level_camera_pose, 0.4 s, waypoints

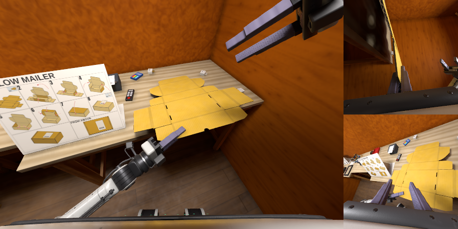R 176 119 335, -67 69 28, 74 59 32, 56. L 42 400 263, 76 -6 65, -8 -100 0, 3. Base. Head -1 49. Camera 1283, 0 75 66, 100 0 0
R544530334433569528574559532056 L510600316576494565492400500003 B500500500 E500500

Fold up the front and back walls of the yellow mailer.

R565531324413549505549585519056 L496592305589484543488402487000
